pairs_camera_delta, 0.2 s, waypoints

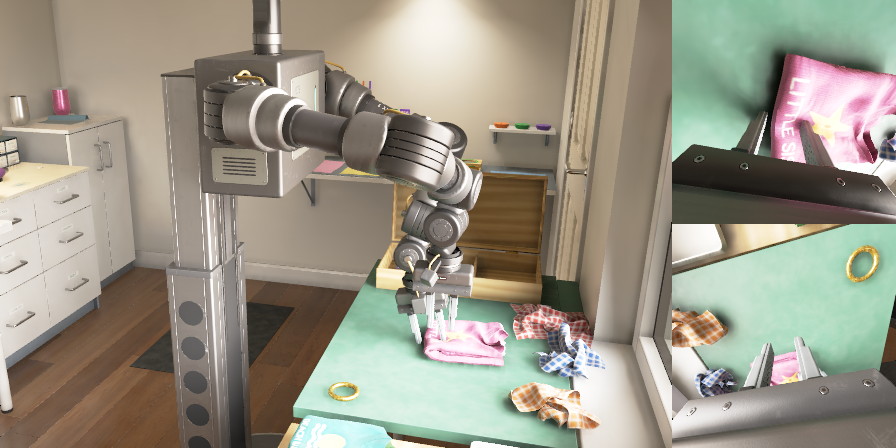R 207 194 1326, 1 93 36, -97 -8 24, 30. L 218 260 1550, 23 94 24, 94 -16 -31, 47. Base. Camera 742, 1 -95 -31

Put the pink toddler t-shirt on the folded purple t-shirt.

R: position x=+0 y=+0 z=+0 | L: position x=+3 y=+1 z=+0 rotation rx=-0.1 ry=+0.3 rz=-1.0 grip=-2
